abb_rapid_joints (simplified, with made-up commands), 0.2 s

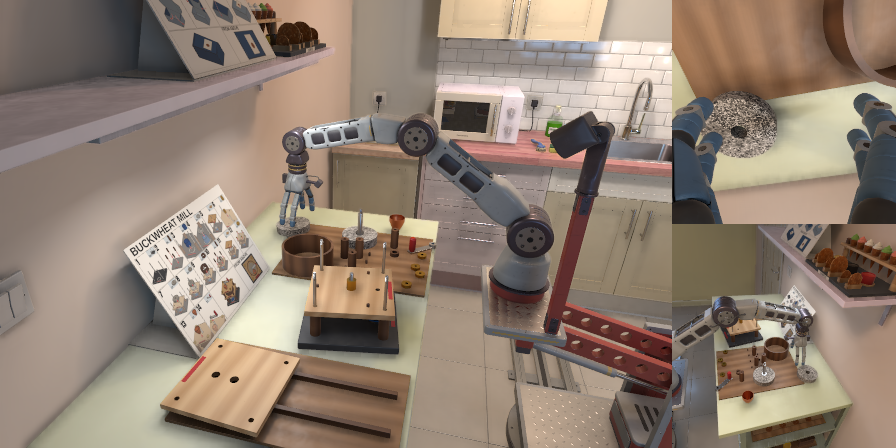R joints 3 48 56 1 75 -84, 1026 -34 107, 1 1 -100, 15 99 1, 126, tips 19 -71 147, 18 71 147, -18 71 147, -18 -71 147. Torso joints 338. Base. Camera 554 1312 746, 22 -88 -43, -97 -25 1
MoveAbsJ [2.9,48.3,55.7,0.6,75.2,-84.2], v10, fine, tool0;
g_MoveTo 125.8;
Set_thumb [18.6,-71.1,146.9];
Set_index [18.4,70.7,147.2];
Set_middle [-18.4,71.0,146.9];
Set_ring [-18.4,-70.9,147.0];
Set_torso [337.6];
Set_base [0.0,0.0,0.0];

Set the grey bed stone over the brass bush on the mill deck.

MoveAbsJ [5.4,54.3,47.3,0.1,77.8,-85.1], v300, fine, tool0;
g_MoveTo 126.1;
Set_thumb [18.6,-71.0,146.9];
Set_index [18.4,70.2,147.2];
Set_middle [-18.4,70.5,147.0];
Set_ring [-18.4,-70.4,147.0];
Set_base [0.0,0.1,0.0];
